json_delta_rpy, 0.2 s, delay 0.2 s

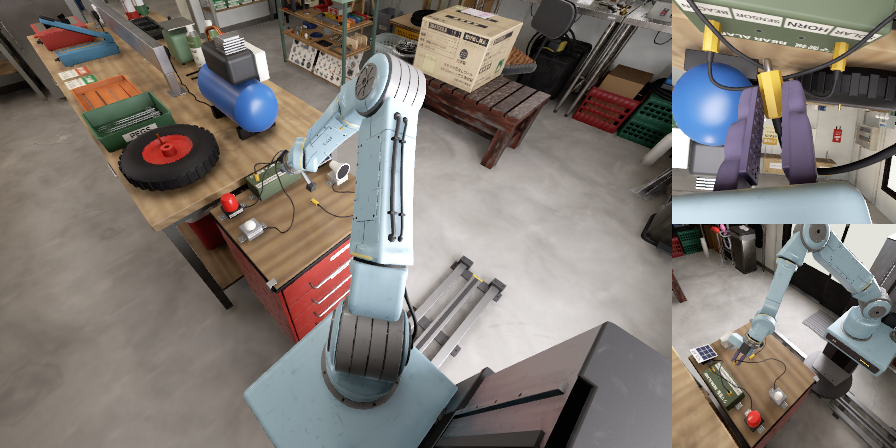R 634 -233 878, 71 -1 -70, -25 93 -27, 13. Camera -5 133 1495, 45 -42 -79, -68 -73 0

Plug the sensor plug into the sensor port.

{"arm": {"position": {"x": 25.3, "y": -6.9, "z": -11.9}, "rotation": {"roll": 4.2, "pitch": 0.0, "yaw": -3.8}, "grip": 0.00}}
